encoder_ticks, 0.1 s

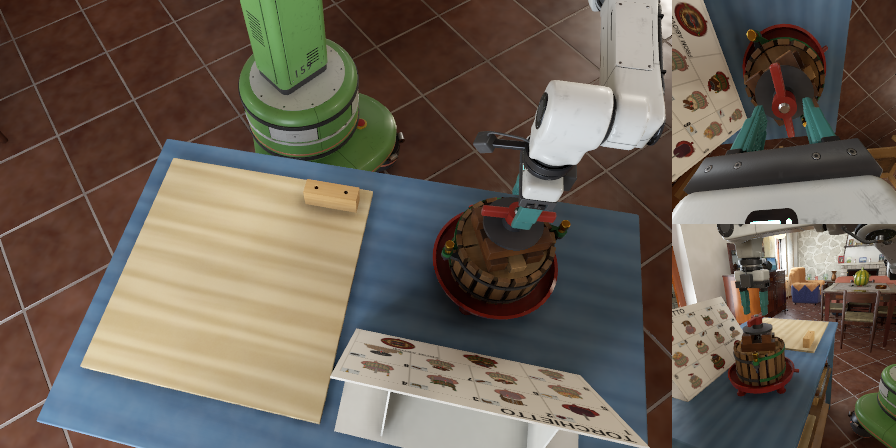R joints -22 108 97 77 -109 -87 -93, 846 -185 267, 0 0 -100, -63 78 0, 52. Torso joints 346. Base. Camera 999 -658 1014, -39 27 -88, 65 76 -5
1800,3272,3152,2921,809,1054,995,52,346,0,0,2048

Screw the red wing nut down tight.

1800,3261,3158,2926,818,1064,970,52,346,0,0,2048
